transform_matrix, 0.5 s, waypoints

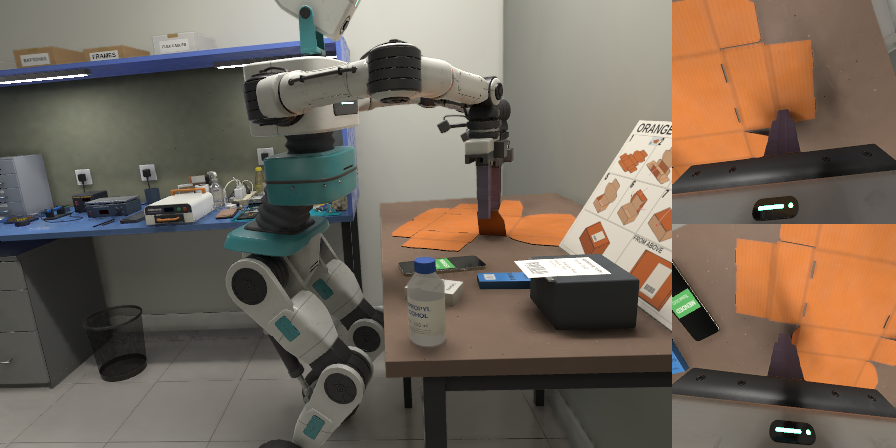R 472 -85 62, 0 0 -100, 22 98 0, 0. L 497 220 15, 0 0 -100, 22 98 0, 0. Base. Camera 492 -1135 303, -32 92 -23, 95 31 -8
right matrix: -0.976 0.217 0.002 0.472 0.217 0.976 0.003 -0.085 -0.001 0.004 -1.000 0.062; gripper: 0.000
left matrix: -0.977 0.215 0.000 0.497 0.215 0.977 -0.004 0.220 -0.001 -0.004 -1.000 0.015; gripper: 0.000
base: 0.000 0.000 0.000

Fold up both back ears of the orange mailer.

right matrix: -0.976 0.213 0.042 0.484 0.217 0.960 0.179 -0.034 -0.002 0.183 -0.983 0.042
left matrix: -0.976 0.216 -0.001 0.497 0.216 0.976 -0.005 0.219 -0.001 -0.005 -1.000 0.011
